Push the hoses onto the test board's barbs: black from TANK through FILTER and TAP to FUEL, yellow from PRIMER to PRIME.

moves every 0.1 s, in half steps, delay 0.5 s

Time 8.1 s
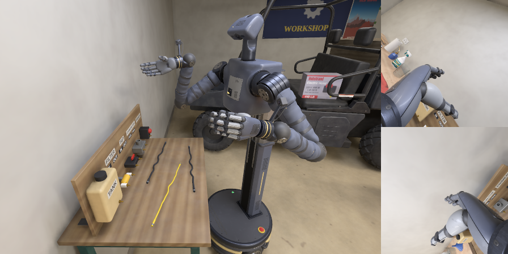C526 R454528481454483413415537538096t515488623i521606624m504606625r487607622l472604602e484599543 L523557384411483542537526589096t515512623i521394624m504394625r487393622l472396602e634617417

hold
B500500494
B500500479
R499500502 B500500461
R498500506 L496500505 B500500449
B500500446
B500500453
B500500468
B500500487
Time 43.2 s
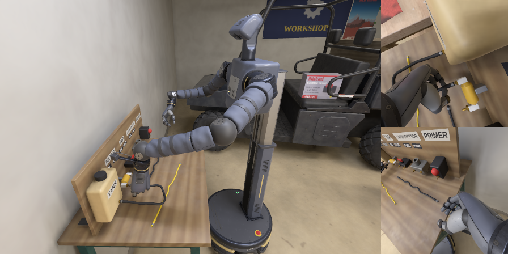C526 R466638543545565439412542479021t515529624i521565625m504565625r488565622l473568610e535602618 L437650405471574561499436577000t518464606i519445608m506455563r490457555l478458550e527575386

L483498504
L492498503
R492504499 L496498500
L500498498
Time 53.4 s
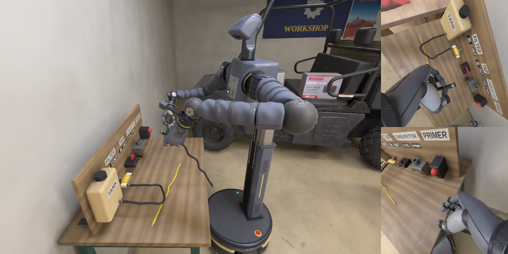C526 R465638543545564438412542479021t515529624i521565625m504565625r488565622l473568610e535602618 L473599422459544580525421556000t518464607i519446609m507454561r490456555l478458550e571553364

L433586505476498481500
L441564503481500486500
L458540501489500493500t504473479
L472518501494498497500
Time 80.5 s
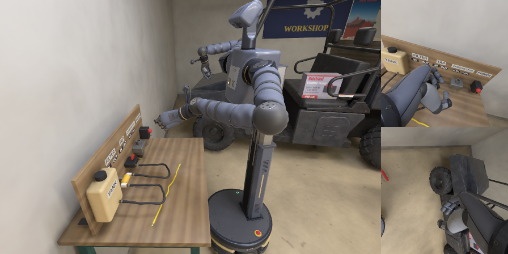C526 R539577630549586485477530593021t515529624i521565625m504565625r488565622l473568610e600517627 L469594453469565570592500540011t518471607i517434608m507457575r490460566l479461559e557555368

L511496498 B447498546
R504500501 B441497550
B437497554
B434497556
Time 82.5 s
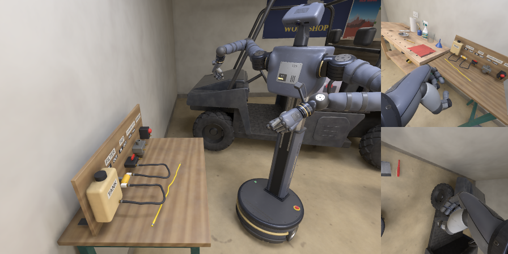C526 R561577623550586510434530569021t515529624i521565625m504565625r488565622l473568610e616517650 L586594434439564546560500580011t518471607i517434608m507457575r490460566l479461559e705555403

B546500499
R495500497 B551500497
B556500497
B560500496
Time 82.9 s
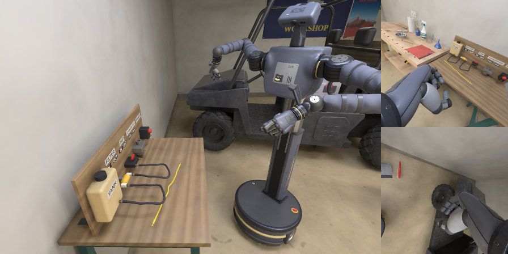C526 R554577617550586510435530570021t515529624i521565625m504565625r488565622l473568610e611517646 L577594429440565547561500579011t518471607i517434608m507457575r490460566l479461559e697555397

B563499496
B566499495
B569500497
B571500497
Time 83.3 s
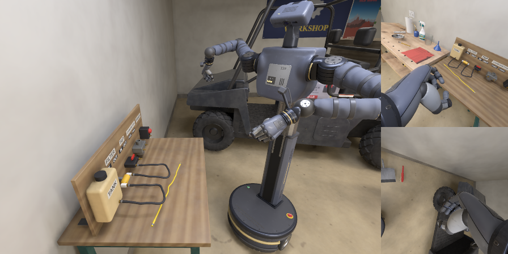C526 R538577605550586510435530570021t515529624i521565625m504565625r488565622l473568610e595517634 L560594417440565547562500579011t518471607i517434608m507457575r490460566l479461559e681555385

B572500495
B572500494
B572500495
L502500501 B571500495
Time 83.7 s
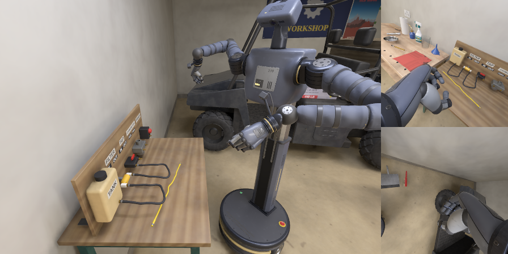C526 R517577590550586509437530571021t515529624i521565625m504565625r488565622l473568610e575517619 L536594401441565548563500578011t518471607i517434608m507457575r490460566l479461559e657555368

B570500495
B568500495
B565499494
B561499495
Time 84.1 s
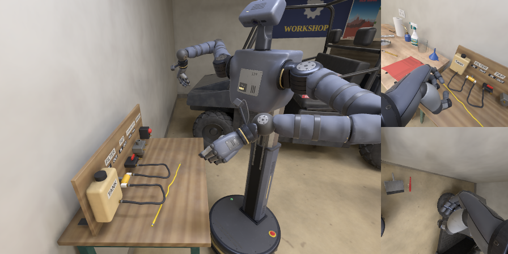C526 R492577573550586508437530572021t515529624i521565625m504565625r488565622l473568610e551517601 L509594384441565549564500577011t518471607i517434608m507457575r490460566l479461559e629555350

B557500497
B552500498
B547500497
B542500496
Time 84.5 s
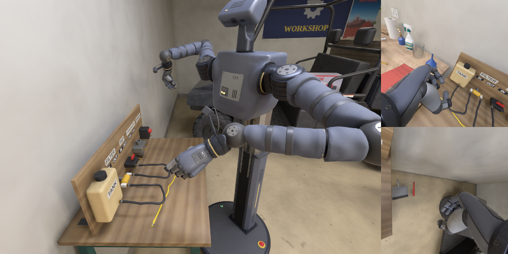C526 R468577557550586508439530573021t515529624i521565625m504565625r488565622l473568610e528517584 L482594368442565550565500576011t518471607i517434608m507457575r490460566l479461559e602555332

B537500497
B530500497
B523500498
B517500499
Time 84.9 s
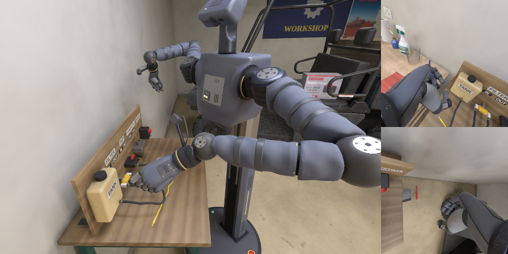C526 R449577545551586507440530574021t515529624i521565625m504565625r488565622l473568610e508517571 L461594356443565550566500575011t518471607i517434608m507457575r490460566l479461559e580555317

B510500499
B503500501
B500500509
B500500524
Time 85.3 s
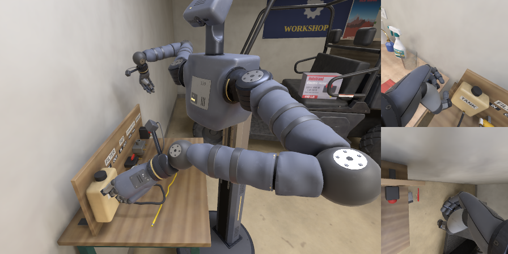C526 R437577537551586507440530574021t515529624i521565625m504565625r488565622l473568610e496517562 L447595348443565551567500575011t518471607i517434608m507457575r490460566l479461559e565555308

B500500541
R496500495 L500502496 B500500554
B500500563
L502500497 B500500569
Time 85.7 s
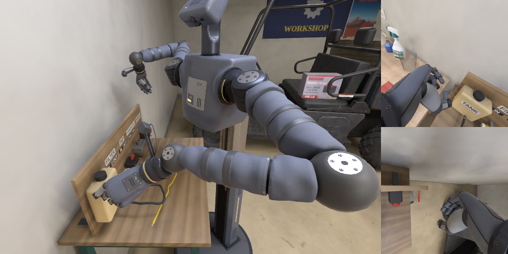C526 R434577535551586507440530574021t515529624i521565625m504565625r488565622l473568610e491517559 L445594346443565551566500575011t518471607i517434608m507457575r490460566l479461559e561555305

R503498500 B500500570
B500500568
B500500561
B500500551
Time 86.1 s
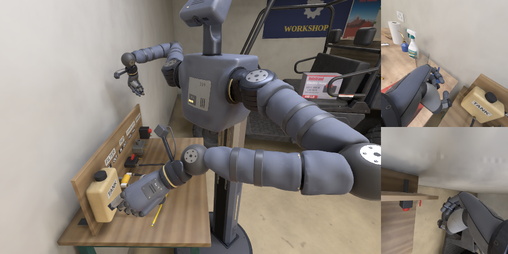C526 R422577522549586513430530565021t515529624i521565625m504565625r488565622l473568610e479517554 L459594335437565543556500583011t518471607i517434608m507457575r490460566l479461559e576555310

B500500538
B500500523
R499500503 L497500502
R501500504
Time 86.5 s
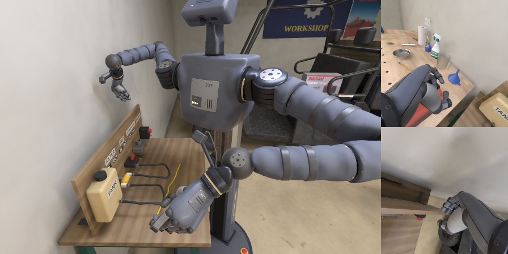C526 R409577497545586523418530550021t515529624i521565625m504565625r488565622l473568610e456517541 L483594322429565529537500593011t518471607i517434608m507457575r490460566l479461559e603555322

hold
hold
R500500500
hold
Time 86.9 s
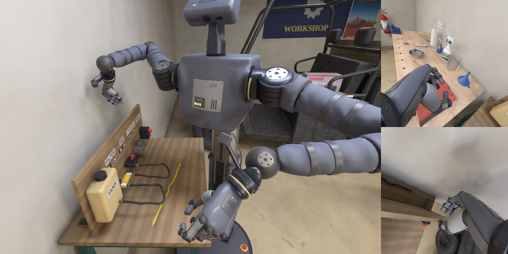C526 R404577484543586528414530541021t515529624i521565625m504565625r488565622l473568610e445517531 L495594318427564521528500596011t518471607i517434608m507457575r490460566l479461559e617555332

hold
hold
E496499
E478495
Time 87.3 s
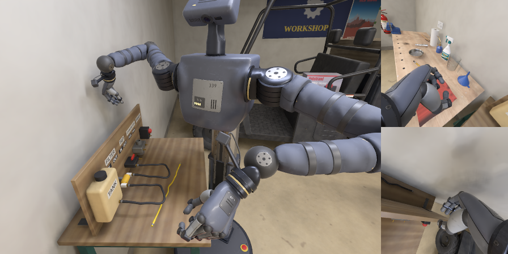C526 R404577485543586527414530541021t515529624i521565625m504565625r488565622l473568610e445517531 L494594318427565521528500596011t518471607i517434608m507457575r490460566l479461559e617555331

E448489
E414481
E385474
E367470
E364470
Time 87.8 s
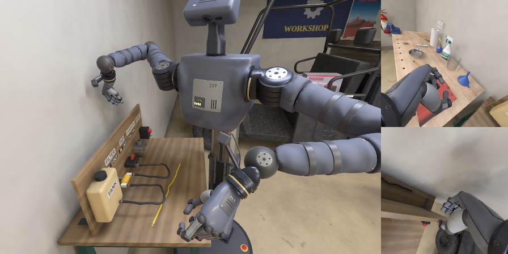C526 R404577485543586527414530541021t515529624i521565625m504565625r488565622l473568610e446517531 L494594318427565521528500596011t518471607i517434608m507457575r490460566l479461559e617555331

E376473
E401478
E437486
hold
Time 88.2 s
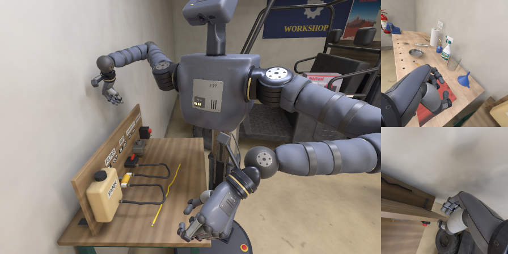C526 R404577485543586527414530541021t515529624i521565625m504565625r488565622l473568610e446517531 L495594318427565521528500596011t518471607i517434608m507457575r490460566l479461559e617555331

hold
hold
hold
hold
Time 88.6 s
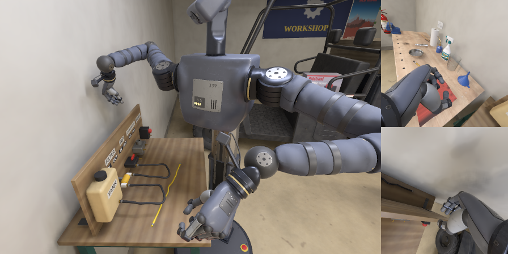C526 R404577485543586527414530541021t515529624i521565625m504565625r488565622l473568610e446517531 L494594318427565521528500596011t518471607i517434608m507457575r490460566l479461559e617555331

hold
hold
Rt500497500i500504501m500498499
Rt500487502i499517503m500487489r500494497l501497499
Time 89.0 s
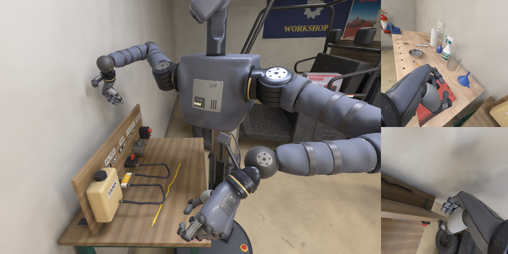C526 R404577485543586527414530541021t515529624i521565625m504565625r488565622l473568610e445517531 L495594318427565521528500596011t518471607i517434608m507457575r490460566l479461559e617555331

Rt500472501i496531501m501481473r501480479l505482490
Rt500465499i495535498m502481459r502474459l507473474
Rt500471497i495525496m502491465r503483451l506475459
Rm501499478l502488463
Rm500500490l500499479
Rm500500495l499502490
Rr500500498
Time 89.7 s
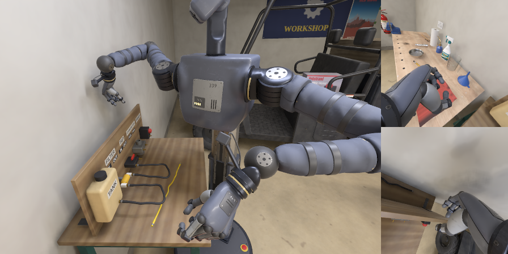C526 R404577485543586527414530541042t515511626i519587628m505549606r487551610l475556604e445517531 L495594318427565521528500596011t518471607i517434608m507457575r490460566l479461559e617555331

hold
hold
Rl501500499
hold
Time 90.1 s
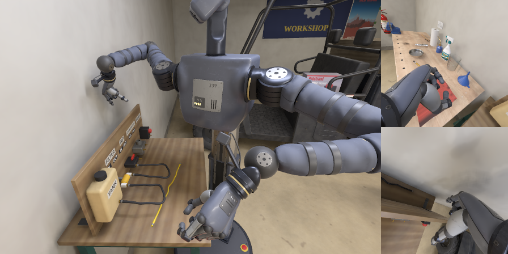C526 R404577485543586527414530541070t515488623i515604624m506544576r490540568l479538564e445517531 L495594318427565521528500596011t518471607i517434608m507457575r490460566l479461559e617555331

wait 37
Rt509505502i501506498m500500502
Rt538527501i503515494m499503521r500498508l500499503
Rt558558487i507529483m497538549r498513538l498502520
Rt551583466i510533476m498592537r493558553l491528542
Rt512589452i509524480m499601509r492601525l482571532
Rt484566461i505513488r495589499l483577509
Rt482533479m501521489l487554488
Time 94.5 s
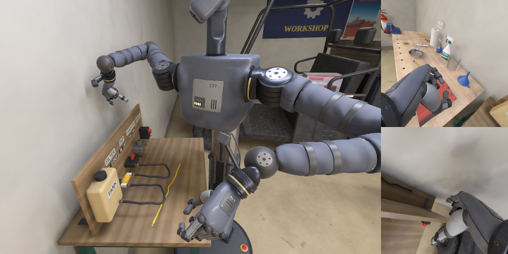C526 R404577485543586527414530541070t516489623i515605624m506543575r490540566l479539560e445517531 L495594318427565521528500596011t518471607i517434608m507457575r490460566l479461559e617555331

Rt489510495i501501499m501503498l497520488
Rt493497507i502493506m500466517r501486509l500500499
Rt489489514i503483513m501415504r503435516l504473513
Rt482482517i503481513m501399463r506402483l513431503
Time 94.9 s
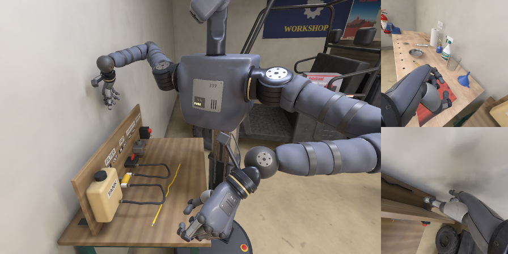C526 R404577485543586527414530541046t579568596i524636606m503622623r484590621l473564602e445517531 L495594318427565521528500596011t518471607i517434608m507457575r490460566l479461559e617555331

Rt478481512i501480510m501431442r506417450l516424470
Rt482489506m500475452r504459444l511448455
Rt491494503l506484460
Rt498497500i500499500m500500493
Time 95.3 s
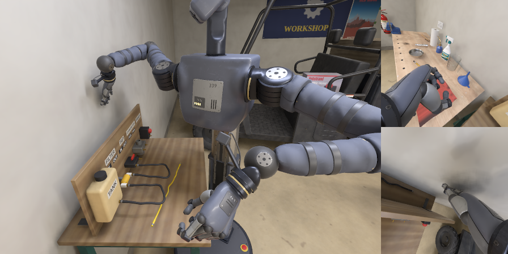C526 R404577485543586527414530541022t560601577i527637605m504639614r483637605l461618591e445517531 L495594318427565521528500596011t518471607i517434608m507457575r490460566l479461559e617555331

Rt500497500m500501495r500501494l501501494
R498502492496500500500
R496504480492500498500t500499500e492494496
R493508462482500496500t499500500e486488490
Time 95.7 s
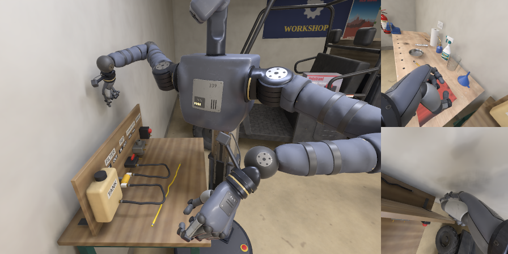C526 R404577485543586527414530541000t536582594i529611621m505540572r490536572l475537572e445517531 L495594318427565521528500596011t518471607i517434608m507457575r490460566l479461559e617555331

R489512444474498493500e476502490
R487514430468498491500
R486516424464498491500
R485522428466500491500
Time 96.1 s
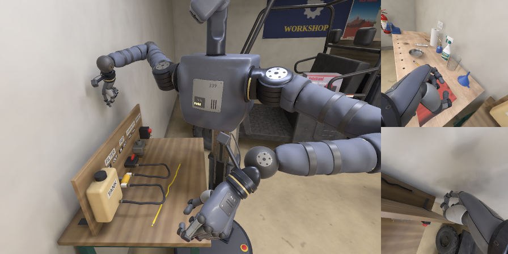C526 R404577485543586527414530541000t533578594i529610621m505540564r490537560l478537555e445517531 L495594318427565521528500596011t518471607i517434608m507457575r490460566l479461559e617555331

R487528434468500493500
R491544450476498496500
R495564470486500498500
R496580488494500498500e480512490
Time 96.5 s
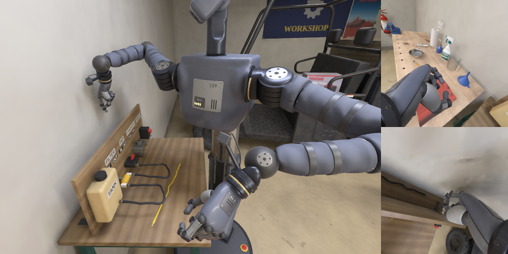C526 R402580473547587512415541534000t532578594i529610621m505540564r490537559l478537555e440518529 L495594318427565521528500596011t518471607i517434608m507457575r490460566l479461559e617555331

R496590498e480512492
R496594500498500502500e476512486
R498596500
R498594502
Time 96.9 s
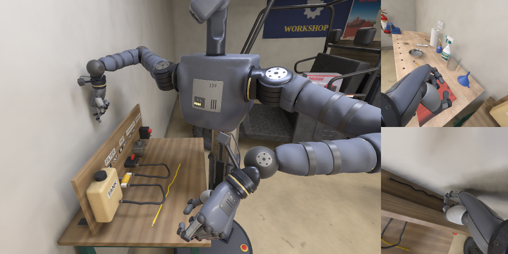C526 R399587458552585493418552522000t532578594i529610621m505540564r490537559l478537555e434523527 L494594318427565521528500596011t518471607i517434608m507457575r490460566l479461559e617555331

R500590500
R500584500
R500578500
R500570502
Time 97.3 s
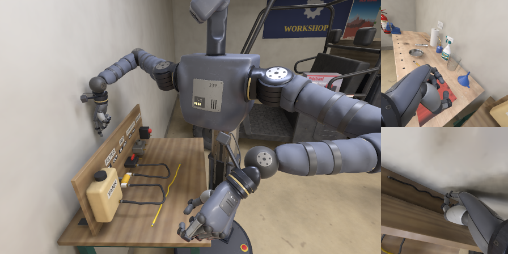C526 R399606456553584490418554521000t532578594i529610621m505540564r490537559l478537555e429525524 L495594318427565521528500596011t518471607i517434608m507457575r490460566l479461559e617555331

R500566502
R500562500
R500560500
R500548500
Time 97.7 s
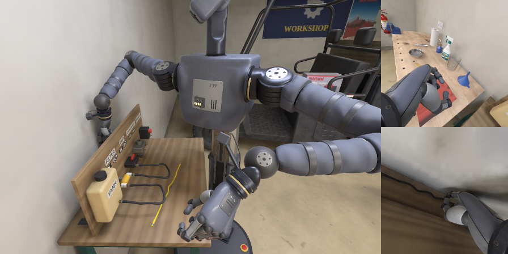C526 R398626456553584490418553521000t532578594i529610621m505540564r490537559l478537555e421528519 L495594318427565521528500596011t518471607i517434608m507457575r490460566l479461559e617555331

R500532500
R500516500
hold
hold
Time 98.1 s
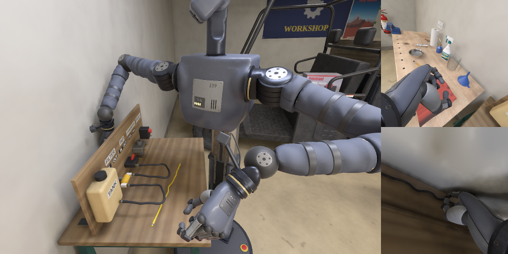C526 R398641456553585490418553521000t532578594i529610621m505540564r490537559l478537555e414532512 L495594318427565521528500596011t518471607i517434608m507457575r490460566l479461559e617555331

hold
hold
R500504500
R500510500
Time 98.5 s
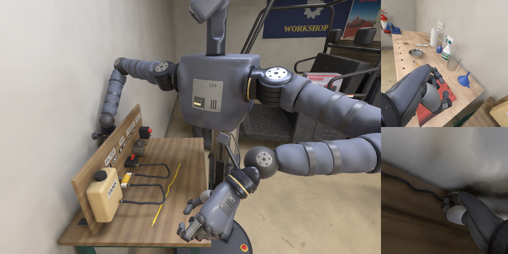C526 R398648456552585490418553521000t532578594i529610621m505540564r490537559l478537555e410535509 L494594318427565521528500596011t518471607i517434608m507457575r490460566l479461559e617555331

R500516500
R500522500
R500520502
R502514502500498498500
R506506502500494496500
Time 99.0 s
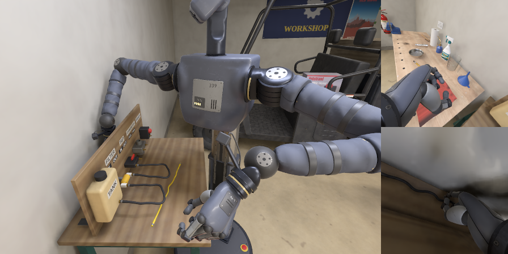C526 R398649456552585490418553521000t532578594i529610621m505540564r490537559l478537555e410535508 L495594318427565521528500596011t518471607i517434608m507457575r490460566l479461559e617555331

R512500502500490494500
R518496504498488490500
R522494506498484488500
R522494506498482488500
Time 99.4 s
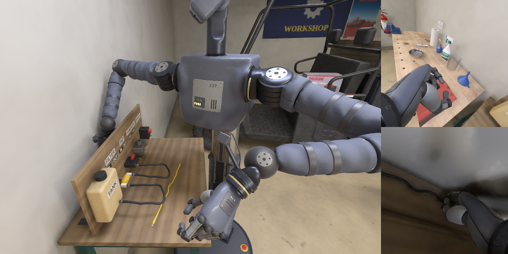C526 R398653456552585490418553521000t532578594i529610621m505540564r490537559l478537555e408537506 L495594318427565521528500596011t518471607i517434608m507457575r490460566l479461559e617555331

R522496506498484488500
R518496504500488490500
R512492502500490492500
R506482502e510494514
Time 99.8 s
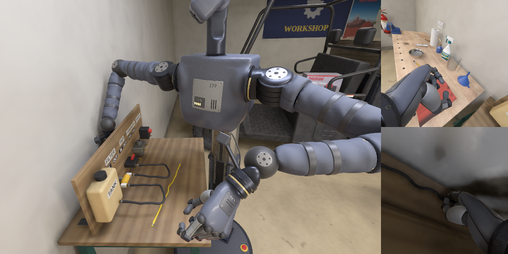C526 R401653457557582493420557515000t532578594i529610621m505540564r490537559l478537555e408537506 L495594318427565521528500596011t518471607i517434608m507457575r490460566l479461559e617555331

R500468502e518494520
R496454500
R496442500
R498426500
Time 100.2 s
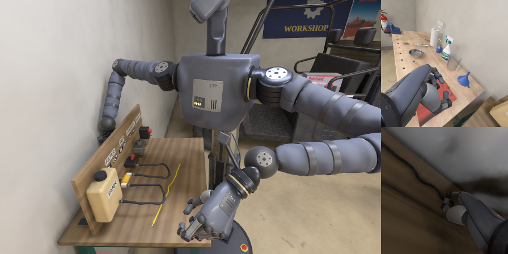C526 R406652458564577500423564506000t532578594i529610621m505540564r490537559l478537555e409536506 L495594318427565521528500596011t518471607i517434608m507457575r490460566l479461559e617555331

R500412500
R502400500
R502394500e549478539
R502392500
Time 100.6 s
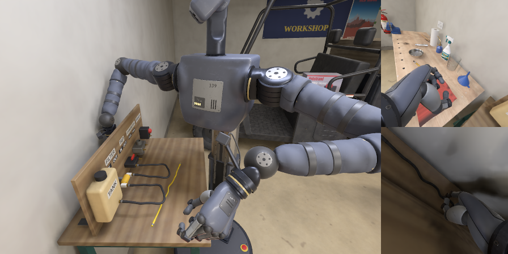C526 R406645459566576501424565504000t532578594i529610621m505540564r490537559l478537555e412534510 L494594318427565521528500596011t518471607i517434608m507457575r490460566l479461559e617555331

R502392498
R502394498
R500394498e532496521
R500396500
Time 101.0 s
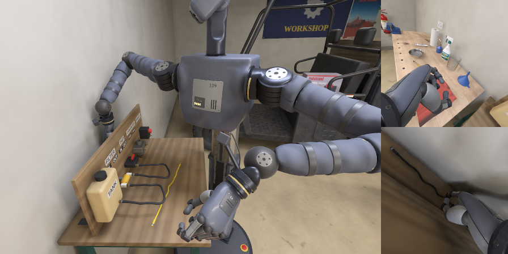C526 R406627459565576501424565504000t532578594i529610621m505540564r490537559l478537555e421528518 L494594318427565521528500596011t518471607i517434608m507457575r490460566l479461559e617555331

R502402506502500500500
R500426520510504504500
R497452534518508510500
R497472546524510514500
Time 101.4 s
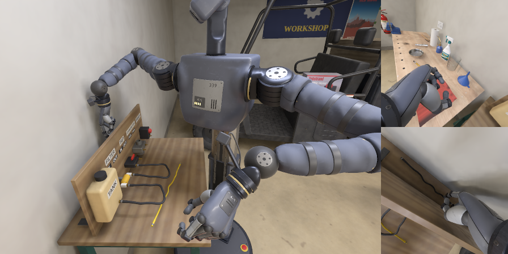C526 R406603459565576501424565504000t532578594i529610621m505540564r490537559l478537555e430524525 L495594318427565521528500596011t518471607i517434608m507457575r490460566l479461559e617555331

R497484554528512517500
R495490556528512519500e526480507
R495490556528512521500e524480502
R497490554528512519500e524474502
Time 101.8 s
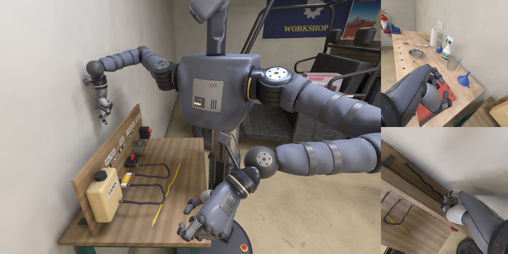C526 R406583461563577503423563506000t532578594i529610621m505540564r490537559l478537555e436522528 L495594318427565521528500596011t518471607i517434608m507457575r490460566l479461559e617555331

R497492552528512519500e520476500
R497494540522508514500
R497496526514506508500
R498498514508502504500
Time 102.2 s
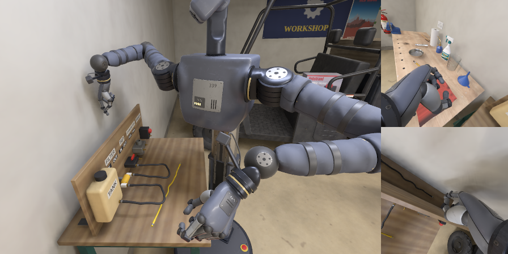C526 R405579472554583513417550524000t532578594i529610621m505540564r490537559l478537555e441517529 L495594318427565521528500596011t518471607i517434608m507457575r490460566l479461559e617555331

hold
R500500500500500500500
hold
hold
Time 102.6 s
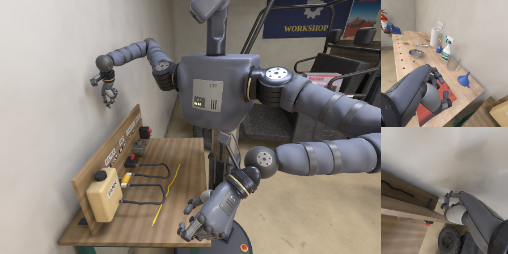C526 R404577483544586525414533539000t532578594i529610621m505540564r490537559l478537555e446512529 L495594318427565521528500596011t518471607i517434608m507457575r490460566l479461559e617555331

Rt500493508i498500501
Rt497472524i493498502m501500503r500501501
Rt490435532i490496502m501502507l500500501
Rt488426523i492496502m501501507r500502504l501501503
Rt486437507i493497501m500501506r500501504
Rt491467497m500502505l501500502
